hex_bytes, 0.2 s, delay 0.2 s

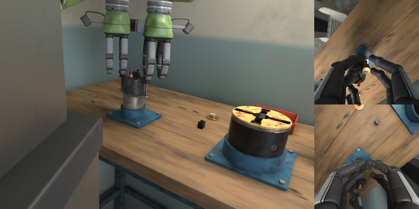R 3 138 620, 0 100 0, 18 0 -98, 0, tips 18 -9 144, 18 7 143, -18 15 146, -18 -17 146. L -105 139 662, 0 100 0, -19 0 98, 9, tips 18 13 145, 18 -12 144, -18 -17 146, -18 17 146. Camera 274, 2 34 94, 100 -7 0

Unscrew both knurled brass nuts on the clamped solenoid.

8047FB8017FA8057C9FFF8007888378008A585080089D84E80075A84D7FF7FF7FB7FF7FF7CFFFF8008108028007EE80E8007F881080080E80B
